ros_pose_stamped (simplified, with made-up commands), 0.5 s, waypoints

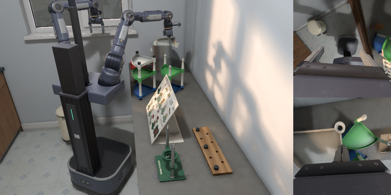R 530 -446 365, 5 -10 -99, -89 -46 0, 2. L 415 163 444, 0 0 -100, 0 -100 0, 110. Base. Camera -1259 -1054 936, 79 37 -49, 41 -91 -3
right_pose: {position: {x: 0.5295, y: -0.4461, z: 0.3654}, orientation: {x: 0.854, y: -0.517, z: 0.048, w: 0.028}}
right_gripper: {position: 0.0021}
left_pose: {position: {x: 0.4150, y: 0.1626, z: 0.4436}, orientation: {x: -1.000, y: 0.000, z: 0.001, w: 0.000}}
left_gripper: {position: 0.1100}
base: {forward: 0.0000, left: 0.0000, turn_left: 0.000}

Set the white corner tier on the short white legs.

right_pose: {position: {x: 0.4483, y: -0.5327, z: 0.3348}, orientation: {x: 0.964, y: -0.243, z: 0.105, w: 0.028}}
right_gripper: {position: 0.0000}
left_pose: {position: {x: 0.4151, y: 0.1625, z: 0.4436}, orientation: {x: -1.000, y: 0.000, z: 0.000, w: 0.000}}
